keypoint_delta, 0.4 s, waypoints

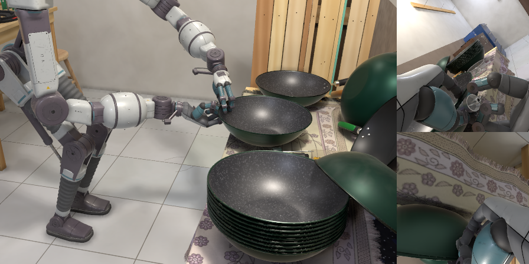R 108 710 1577, 84 -50 -20, 54 79 29, 0, tips 24 46 133, 28 68 135, 9 56 79. L 120 718 1598, 17 87 -46, -16 49 86, 4, tips 24 -58 152, 32 -98 156, 2 -67 152. Base. Camera 1347, 1 46 89, 100 -2 0

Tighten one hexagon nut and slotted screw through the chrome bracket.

R500500500501499500501499499t501505497i501495498m500499501 L507502507487494484485497492t498497499i500504500m501503499 B500500500
